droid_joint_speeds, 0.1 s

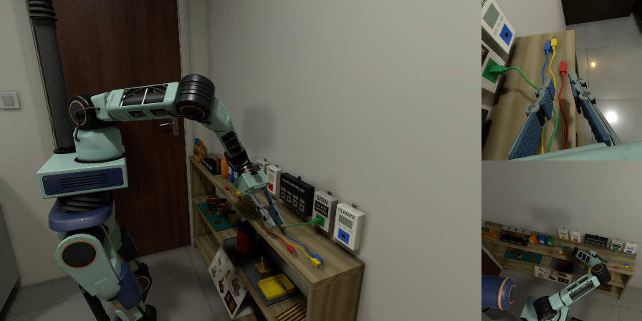R joints 49 79 53 105 55 -89 142, 530 -267 72, 17 -75 -64, -97 -23 1, 28. Torso joints 426. Base. Camera 113 -924 501, 39 88 -28, 91 -41 0

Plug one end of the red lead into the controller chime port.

[0.00, 0.00, 0.00, 0.00, 0.00, 0.00, 0.00, 0.80, 0.000, 0.000, 0.000, 0.00]
